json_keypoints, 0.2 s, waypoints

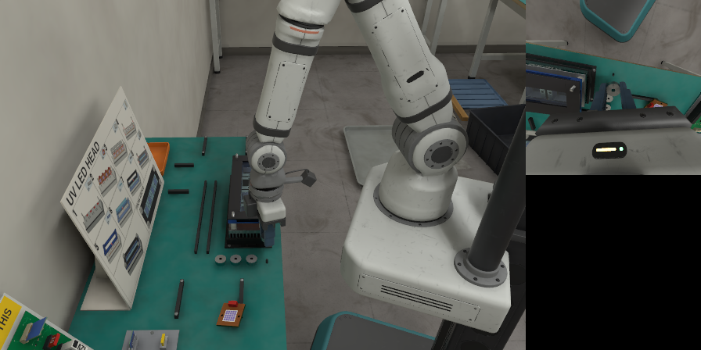R 337 151 887, -1 0 -100, -61 79 0, 23. Base. Camera 86 811 1600, 29 -74 -61, -93 -36 -1
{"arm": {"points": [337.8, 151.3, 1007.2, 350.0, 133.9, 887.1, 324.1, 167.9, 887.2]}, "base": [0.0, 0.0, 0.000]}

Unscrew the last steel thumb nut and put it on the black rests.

{"arm": {"points": [337.3, 151.8, 973.2, 340.7, 141.6, 853.2, 333.4, 160.2, 853.1]}, "base": [0.5, 0.0, 0.000]}
